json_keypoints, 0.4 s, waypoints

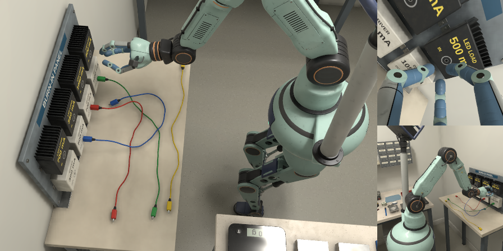R 637 89 204, 96 17 -23, 27 -83 49, 22, tips 0 -19 147, 16 10 147, -16 10 147. Base. Camera 235 813 1147, 9 -50 -86, -97 -23 4
{"arm": {"points": [522.3, 68.2, 231.7, 631.6, 105.8, 193.4, 642.7, 71.4, 214.0], "thumb": [0.0, -18.7, 146.7], "index": [16.2, 9.7, 147.0], "middle": [-16.2, 9.6, 146.7]}, "base": [0.0, 0.0, 0.000]}

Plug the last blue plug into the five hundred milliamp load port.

{"arm": {"points": [500.0, 91.5, 192.3, 579.5, 132.7, 109.7, 601.8, 101.7, 126.3], "thumb": [0.0, -19.4, 147.1], "index": [16.1, 9.5, 147.0], "middle": [-16.0, 9.7, 146.8]}}
